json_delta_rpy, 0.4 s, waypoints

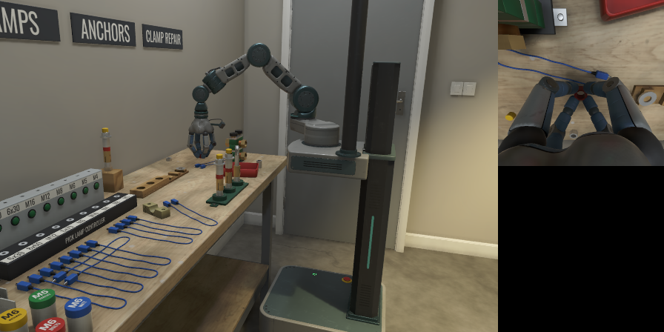R 575 32 52, 1 0 -100, 69 72 0, 18, tips 0 -19 157, 19 0 157, 0 18 157, -18 0 157. Base. Camera -161 1585 452, 30 -92 -26, -95 -32 1

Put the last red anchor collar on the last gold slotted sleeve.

{"arm": {"position": {"x": -91.2, "y": 84.0, "z": 79.4}, "rotation": {"roll": 0.0, "pitch": 0.2, "yaw": 0.1}, "grip": 0.02, "thumb": {"thumb_x": 0.0, "thumb_y": 6.8, "thumb_z": -2.9}, "index": {"index_x": -12.0, "index_y": 0.0, "index_z": -5.3}, "middle": {"middle_x": 0.0, "middle_y": -11.4, "middle_z": -5.4}, "ring": {"ring_x": 11.5, "ring_y": 0.0, "ring_z": -5.4}}, "base": {"forward": 0.2, "left": 0.0, "turn_left": 0.0}}
